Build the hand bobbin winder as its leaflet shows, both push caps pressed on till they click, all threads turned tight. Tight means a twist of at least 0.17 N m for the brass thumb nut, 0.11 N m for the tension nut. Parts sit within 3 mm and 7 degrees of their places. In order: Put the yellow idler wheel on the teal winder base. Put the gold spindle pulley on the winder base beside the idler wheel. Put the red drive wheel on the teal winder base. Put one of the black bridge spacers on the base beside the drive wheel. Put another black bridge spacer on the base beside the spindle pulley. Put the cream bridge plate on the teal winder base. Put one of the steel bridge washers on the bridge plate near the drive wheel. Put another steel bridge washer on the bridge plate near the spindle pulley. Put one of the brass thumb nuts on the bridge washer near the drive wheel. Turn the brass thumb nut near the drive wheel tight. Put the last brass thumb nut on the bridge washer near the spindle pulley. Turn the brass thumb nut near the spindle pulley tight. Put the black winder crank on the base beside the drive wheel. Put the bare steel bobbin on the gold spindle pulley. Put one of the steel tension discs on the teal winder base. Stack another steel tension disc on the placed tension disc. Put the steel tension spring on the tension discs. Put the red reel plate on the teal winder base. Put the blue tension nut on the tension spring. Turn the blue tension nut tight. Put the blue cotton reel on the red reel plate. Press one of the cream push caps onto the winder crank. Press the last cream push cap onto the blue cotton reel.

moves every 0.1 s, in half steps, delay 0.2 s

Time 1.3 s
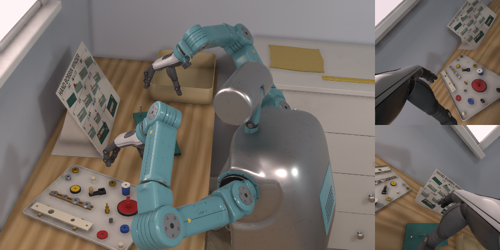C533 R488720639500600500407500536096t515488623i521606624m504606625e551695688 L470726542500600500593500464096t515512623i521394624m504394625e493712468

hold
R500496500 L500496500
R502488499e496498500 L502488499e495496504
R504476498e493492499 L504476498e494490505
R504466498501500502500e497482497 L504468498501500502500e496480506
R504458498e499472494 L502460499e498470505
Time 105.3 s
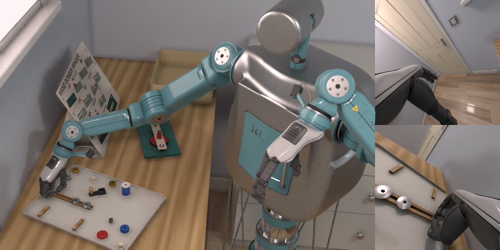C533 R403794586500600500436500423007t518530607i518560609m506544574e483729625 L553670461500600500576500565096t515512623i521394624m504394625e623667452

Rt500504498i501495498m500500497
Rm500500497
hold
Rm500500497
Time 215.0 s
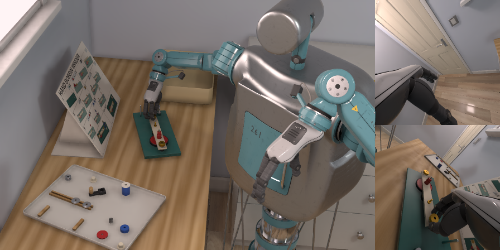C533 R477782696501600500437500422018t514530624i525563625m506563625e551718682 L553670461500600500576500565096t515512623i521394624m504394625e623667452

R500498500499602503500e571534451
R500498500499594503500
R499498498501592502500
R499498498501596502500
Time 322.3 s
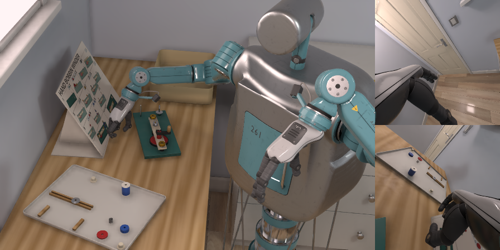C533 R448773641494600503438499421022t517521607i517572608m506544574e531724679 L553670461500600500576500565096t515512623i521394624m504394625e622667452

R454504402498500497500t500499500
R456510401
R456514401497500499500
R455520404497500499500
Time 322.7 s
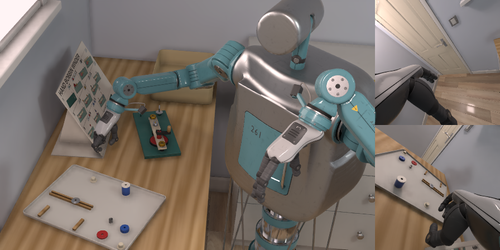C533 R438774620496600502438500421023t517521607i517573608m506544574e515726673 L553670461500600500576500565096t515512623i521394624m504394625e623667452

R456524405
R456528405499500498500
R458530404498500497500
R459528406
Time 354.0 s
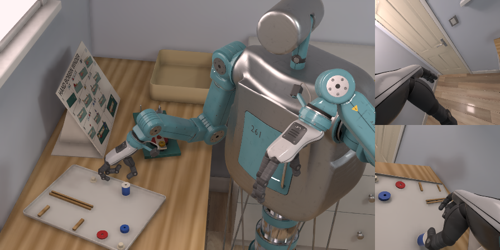C533 R455775578501600500402500482032t515514610i515579611m506544574e528754630 L553670461500600500576500565096t515512623i521394624m504394625e623667452

R480538399498522501500t500502500i500498500m500500499e443490440
R479538402498520501500t501502497i501498497m500500501e442484438
R480536411498520501500t500501500i500498499m500500501e449480437
R484534431498516501500t500503500i500497499m500500498e460482449
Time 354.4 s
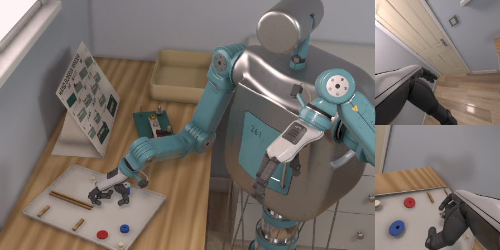C533 R451783557500600501400500498030t515516609i516577610m506544573e516752616 L553670461500600500576500565096t515512623i521394624m504394625e623667452

R491530455498510501500t500499500i500499499m500500501e472486470
R497520479t501502499i501497498m500500499e484492488
R499506494t501500498i500501499m500500502
Rt500500498i500502500
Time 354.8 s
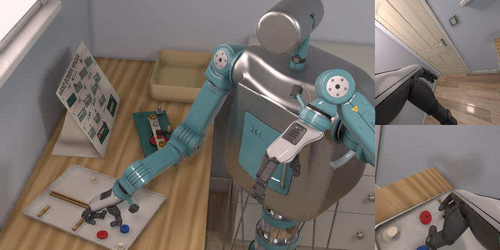C533 R448789546499600501400499506027t516517609i516575608m506543574e509749608 L553670461500600500576500565096t515512623i521394624m504394625e623667452

Rm500500501
hold
hold
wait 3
R500514491501500497500e490496494
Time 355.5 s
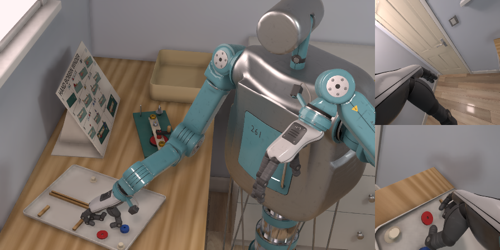C533 R448789546499600500400499506028t516517607i516577608m506544574e509749609 L553670461500600500576500565096t515512623i521394624m504394625e623667452

R499526482e482490492
R498532485e486492492
R498530492
R501520497
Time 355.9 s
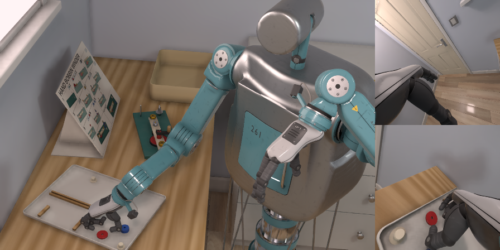C533 R448794544500600501400500506028t516517607i516577608m506544574e507747607 L553670461500600500576500565096t515512623i521394624m504394625e623667452

hold
R502504499499500498500
Rt501503500i500497501
Rt501505500i501495501
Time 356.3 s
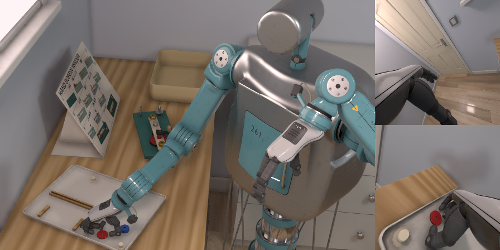C533 R448796544500600500400500506028t516517606i516576607m506544574e507747607 L553670461500600500576500565096t515512623i521394624m504394625e623667452

hold
Ri501495500
Rt500502500i500495500
Ri500495500
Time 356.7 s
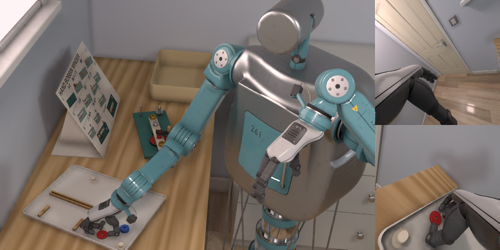C533 R448796544500600500400500507022t517521607i517573608m506544574e507747607 L553670461500600500576500565096t515512623i521394624m504394625e623667452

Rt500501500i500495500
Rt501503500i501495500
Rt501503500
Rt500500499i500499500
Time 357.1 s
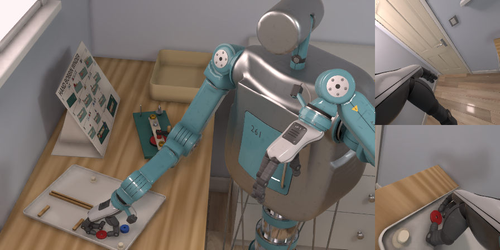C533 R448796544500600500400500506018t517523607i517569607m506544574e507747607 L553670461500600500576500565096t515512623i521394624m504394625e623667452

Rt500502499i500497499m500500497
hold
Rt500503499m500500497
Rt500503499i500496499m500500497
Rm500500497
Rm500500497
Rt500503499i501495499m500500497
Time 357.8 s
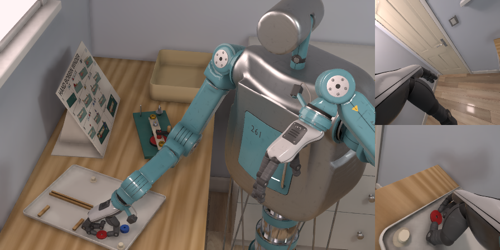C533 R448796544501600500400501506017t517524606i517568607m506544571e507747607 L553670461500600500576500565096t515512623i521394624m504394625e623667452

hold
R503498501m500500497
R503490501
R500478509m500500497
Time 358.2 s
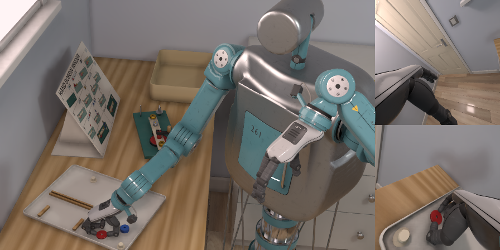C533 R448796544501600500400501506017t517524606i517568607m506544567e507747607 L553670461500600500576500565096t515512623i521394624m504394625e623667452

R501468527500502500500
R505462550500504500500
R508456576500506500500m500501499
R509454594500506500500
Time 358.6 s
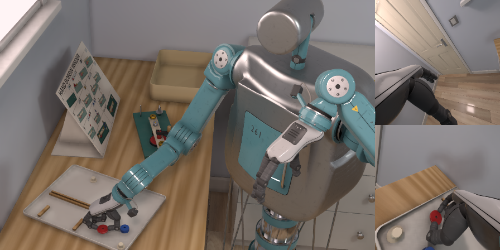C533 R448791547501600500400501507017t517524607i517568608m506544564e507748609 L553670461500600500576500565096t515512623i521394624m504394625e623667452

R510454600502506499500
R510454600502506499500
R510454600502506499500e507488586
R509454603500506500500
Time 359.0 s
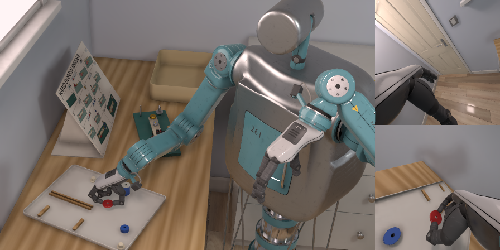C533 R450781566501600500401501512017t517524607i517568608m506545563e509749625 L553670461500600500576500565096t515512623i521394624m504394625e623667452

R510458604500506500500
R510464604502506499500
R509472607502506499500
R510482609502508499500
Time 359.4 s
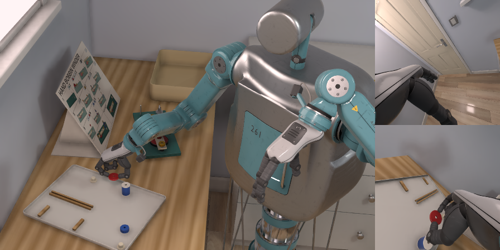C533 R453772588500600499401500515017t517524607i517568608m506545563e512746643 L553670461500600500576500565096t515512623i521394624m504394625e623667452

R511492610503508501500
R511496610503508501500
R511498610500506500500
R511500610500506500500e570460559
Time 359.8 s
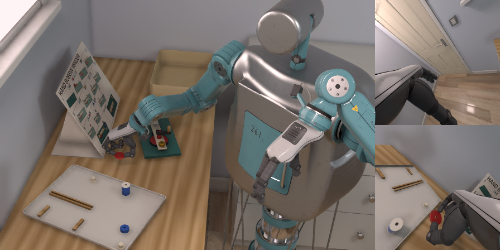C533 R455768611500600500402500520017t517524607i517568608m506545563e521739660 L553670461500600500576500565096t515512623i521394624m504394625e623667452

R511500610501508502500e570460550
R511502610503508501500
R511502610502508499500
R511502610500506500500
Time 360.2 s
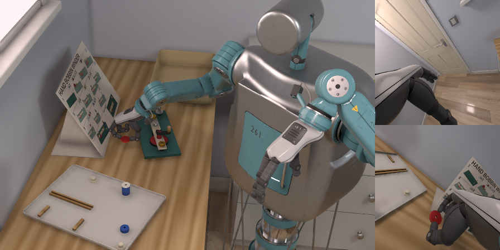C533 R457768634500600500403500525017t517524607i517568608m506545563e536731673 L553670461500600500576500565096t515512623i521394624m504394625e623667452

R511502610501506502500
R511504610501508502500
R511508610500508500500
R511510610500508500500e536488498
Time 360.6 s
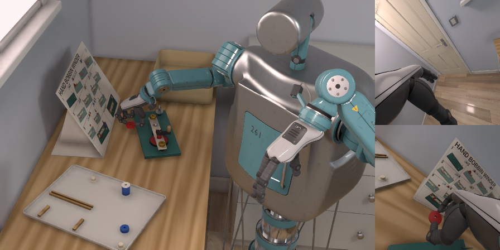C533 R460769660500600500405500530017t517525607i517568608m506545563e552723679 L553670461500600500576500565096t515512623i521394624m504394625e623667452

R511510610503506501500e528498493
R511512610503506501500e518510488
R511512610500508500500e509504495
R509512607500508500500e502494503
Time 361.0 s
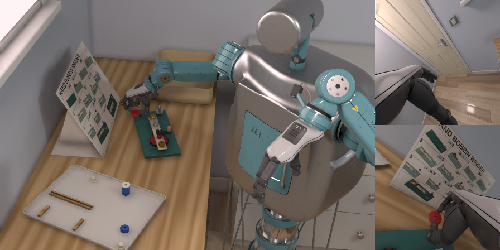C533 R462770681500600500406500534017t517525607i517568608m506545563e557721679 L553670461500600500576500565096t515512623i521394624m504394625e623667452

R510512604503506501500e494502501
R509514589503506501500e490506499
R507518562e490506499
R504516537
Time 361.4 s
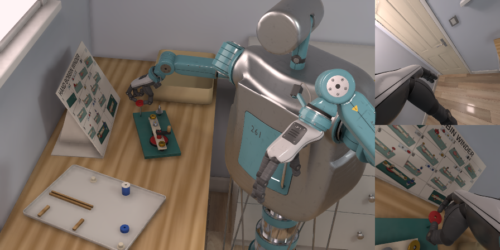C533 R465774705500600500408500539017t517525607i517568608m506545563e557721679 L553670461500600500576500565096t515512623i521394624m504394625e623667452

R502510515
hold
hold
hold
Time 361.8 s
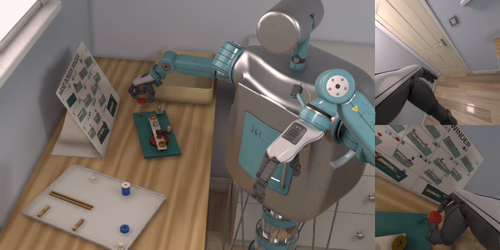C533 R465776710500600501408500540017t517525607i517568608m506545563e556721679 L553670461500600500576500565096t515512623i521394624m504394625e623667452

hold
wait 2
R500502496485500506500
R502506492470500512500
R501508490465498515500
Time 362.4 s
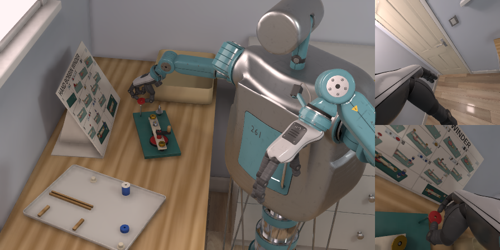C533 R465776709498600497408500540017t517525607i517568608m506545563e556722679 L553670461500600500576500565096t515512623i521394624m504394625e623667452

R501508490467498514500
R499504494478500510500
hold
hold
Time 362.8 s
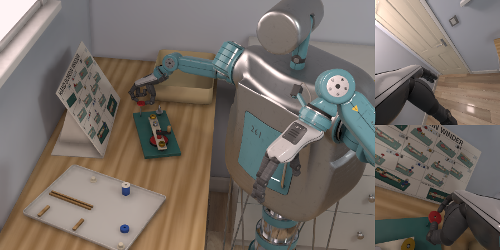C533 R465777707490597476408500539017t517525607i517568608m506545563e556723678 L553670461500600500576500565096t515512623i521394624m504394625e623667452

hold
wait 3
R500504500498500501500
R499510503
R498512501
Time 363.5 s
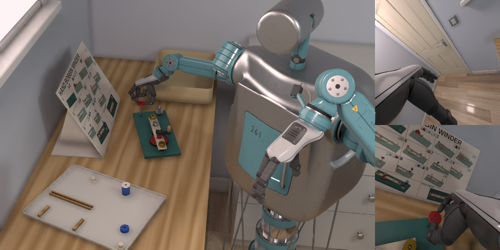C533 R465777707489596475408500540017t517525607i517568608m506545563e556723678 L553670461500600500576500565096t515512623i521394624m504394625e623667452

R497512499
R500514500
R500516500
R500510500
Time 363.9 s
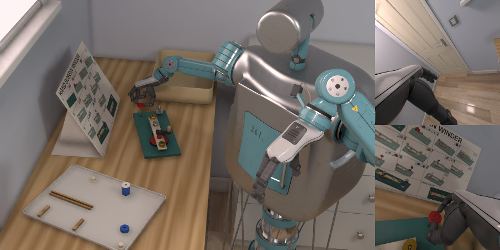C533 R464780707488596474408500540017t517525607i517568608m506545563e555725677 L553670461500600500576500565096t515512623i521394624m504394625e623667452

hold
hold
R500514500
R500528500
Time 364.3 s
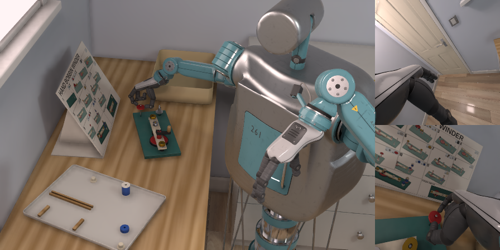C533 R464781707489596474408500539017t517525607i517568608m506545563e555725677 L553670461500600500576500565096t515512623i521394624m504394625e623667452

R500536500
R500536500
R500532500
R500524500
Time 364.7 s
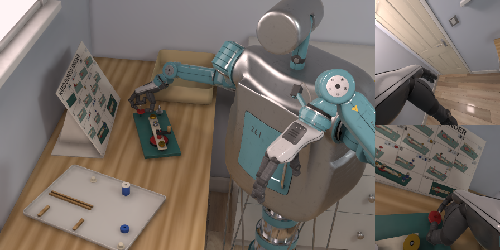C533 R464788707488596474408500540017t517525607i517568608m506545563e553728675 L553670461500600500576500565096t515512623i521394624m504394625e623667452

R500514500
hold
hold
hold
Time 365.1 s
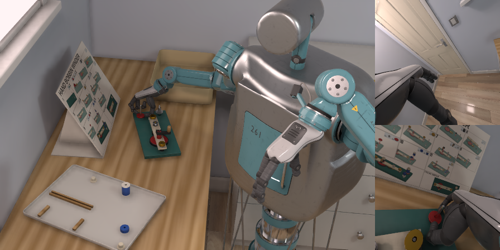C533 R464791707488596474408500539017t517525607i517568608m506545563e551729674 L553670461500600500576500565096t515512623i521394624m504394625e623667452

Rt500501499i500498499
Rt500500499i500499500
Rt500499500i500501500
Rt500498500i500502500
Rt500497501i500503500
Rt499495500i499506500m500499504
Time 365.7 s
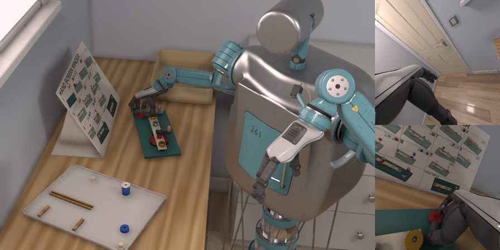C533 R464791707488596474408500540017t517524606i517568608m506545563e551729674 L553670461500600500576500565096t515512623i521394624m504394625e623667452

Rm500498507
Rm500498508
Rt500499500m500500506
Rm500501504
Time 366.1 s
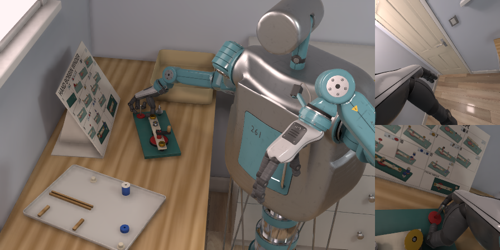C533 R464791707488596474408500540024t516520606i517573608m506543566e551729674 L553670461500600500576500565096t515512623i521394624m504394625e623667452

R500488500m500501503
R500468500
R500450500
R500438500
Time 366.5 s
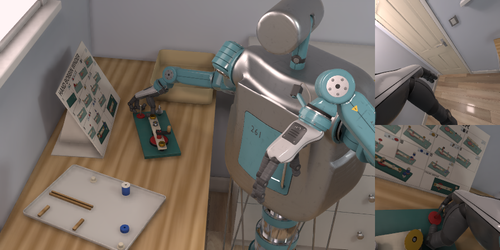C533 R464790707489596474408500540025t516519606i516575608m506543573e553728675 L553670461500600500576500565096t515512623i521394624m504394625e623667452

R500438500
R500446500
R500462500
hold
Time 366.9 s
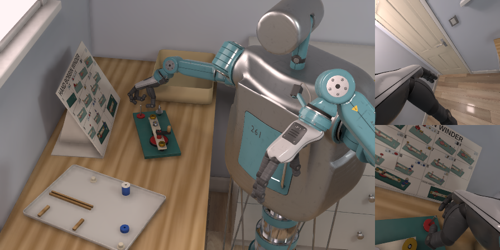C533 R464779707489596474408500540025t516519606i516575608m506544574e555724677 L553670461500600500576500565096t515512623i521394624m504394625e623667452

hold
hold
Rt500500501i500501502m500500501
Rt501495508i500508510m499501512
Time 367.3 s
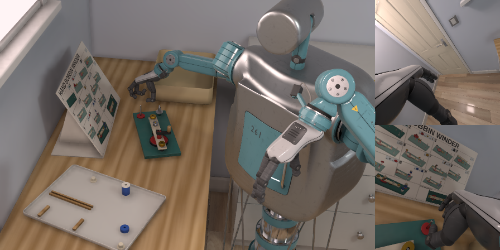C533 R464774707489596474408500540025t516519606i516575608m506544574e556722679 L553670461500600500576500565096t515512623i521394624m504394625e623667452

Rt503485516i501519516m499510532
Rt498475516i505526514m499538547
Rt498475509i506519507m501559539
Rt499483501i506511500m501553519
Rt499492499i504504499m501531503
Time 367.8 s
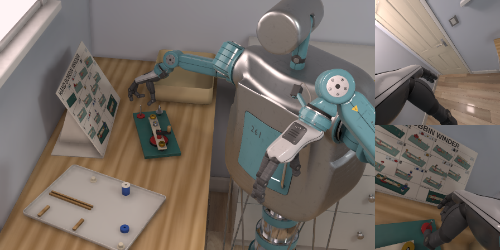C533 R464774707488596474408500540053t518505622i517594624m505552606e556722679 L553670461500600500576500565096t515512623i521394624m504394625e623667452

Rm501511499
hold
hold
R500496475t500502501i500498501m500499500
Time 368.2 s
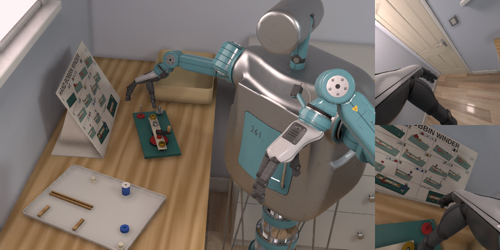C533 R464774707488596474408500540096t515488623i524606624m506605625e556722679 L553670461500600500576500565096t515512623i521394624m504394625e623667452

R500492447502502499500t500504501i500496501m500497500
R501490424503504498500t500505501m500499500
R501490412503504498500t500508502i500495501m500497500
R502490405503504498500t500504501m500496500
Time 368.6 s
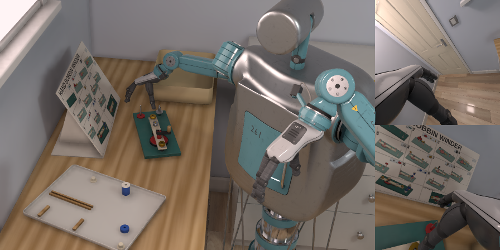C533 R464773700489596475409500540096t515490624i524603625m507604625e560723677 L553670461500600500576500565096t515512623i521394624m504394625e623667452

R501490403503504498500t500502501m500498500
R500488406505504497500t500504501i500497500m500497500
R500488406505504497500t500501500i500496500m500496500
R500490406503506498500t500500499m500495500
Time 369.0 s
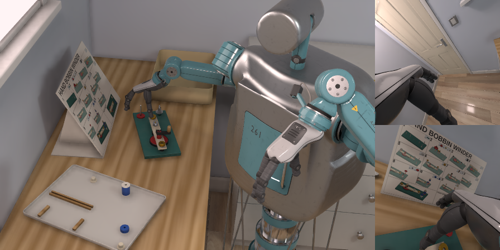C533 R465771680489597479410500543090t515495625i524599626m507601625e564728671 L553670461500600500576500565096t515512623i521394624m504394625e623667452

R499492404503506498500t500502499i500497500m500495500
R500494406503504496500t500501499i500497500m500495500e485520485
R500496406503504496500t500505500i500497500m500495500e478518489
R502498405505504497500i500497500m500495500e474528478
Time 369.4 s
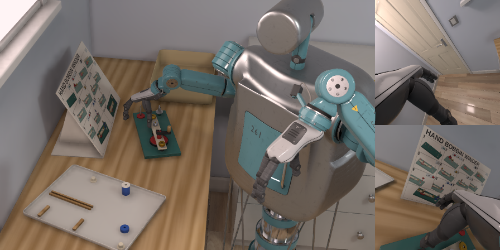C533 R465769660490598483412499547082t515498625i524595626m507596625e563734665 L553670461500600500576500565096t515512623i521394624m504394625e623667452

R502500405505504497500t500506500i500497500m500495500
R500500406503504498500t500503500i500497500m500495500
R500500406503504496500t500505500i500494500m500495500
R499500404503504496500i500492500m500495500
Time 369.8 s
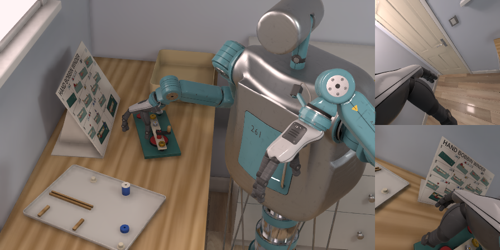C533 R465768641491599487414499550072t515503625i524591626m507590625e557741659 L553670461500600500576500565096t515512623i521394624m504394625e623667452

R499500404504504495500t500506500i500495500m500495500
R500500406505504497500t500508500i500496500m500495500
R500500406503504498500t500505500i500496500m500495500e449530442
R500502406503504496500m500495500e445522446
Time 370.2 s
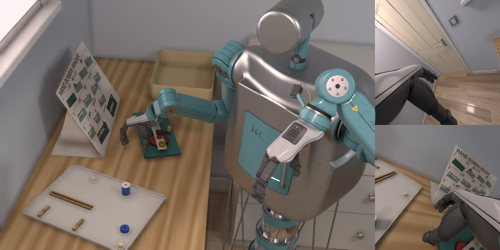C533 R465768621493599490415499553061t515508625i524584626m506584625e546750647 L553670461500600500576500565096t515512623i521394624m504394625e623667452

R500506406504504495500t500503500i500496500m500495500e444518442
R500512402504504495500i500495500m500495500e454516430
R501518396503504496500t500503500i500495500m500496500
R501522392503504496500t500504500i500496500
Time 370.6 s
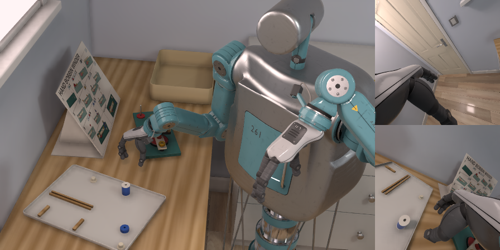C533 R465769604494600493417499556052t515512625i524580626m506578625e538753638 L553669461500600500576500565096t515512623i521394624m504394625e623667452

R500528390504506495500t500504500i500497500m500498500
R501532387504506495500t500504500
R501534387505504497500t500503499i500497499m500497499
R500532390503504498500t500502500i500499500m500499500e478486416
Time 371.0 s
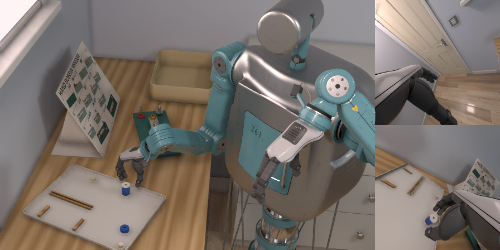C533 R466774581497600496419500559043t515517625i524575626m506574625e531755619 L553670461500600500576500565096t515512623i521394624m504394625e623667452

R500530397503504496500t500503500i500497500m500499500e462482432
R500530422501504497500t500506499i500496500m500498500e459484456
R499530450t500501500i500499500m500500501e468488476
R501518477500502500500i500501500m500501500e483494491
